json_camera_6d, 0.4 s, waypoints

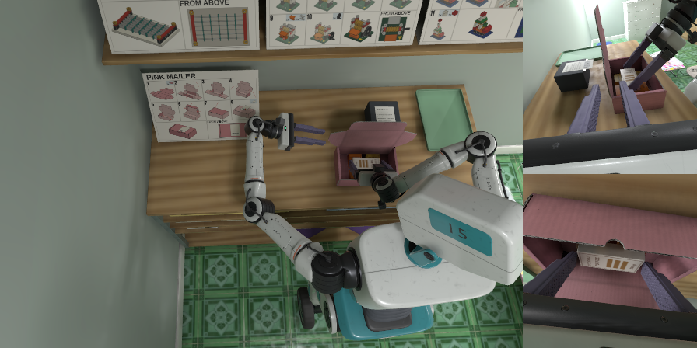R 409 -39 1456, 1 -36 93, -100 -2 0, 114. L 222 -136 1388, 95 12 28, -1 94 -35, 34. Base. Camera 2203, 0 -36 -93
{"right": {"position": [0.409, -0.039, 1.456], "rotation": [-0.015, 0.932, 0.362, -1.000, -0.016, 0.000], "gripper": 0.114}, "left": {"position": [0.222, -0.136, 1.388], "rotation": [0.307, -0.334, -0.891, -0.011, 0.935, -0.354], "gripper": 0.034}, "base": [0.000, 0.000, 0.000]}

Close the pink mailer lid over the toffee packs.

{"right": {"position": [0.409, -0.045, 1.428], "rotation": [-0.009, 0.932, 0.362, -1.000, -0.011, 0.005], "gripper": 0.114}, "left": {"position": [0.221, -0.140, 1.389], "rotation": [0.309, -0.333, -0.891, -0.012, 0.935, -0.354], "gripper": 0.034}, "base": [0.000, 0.000, 0.000]}
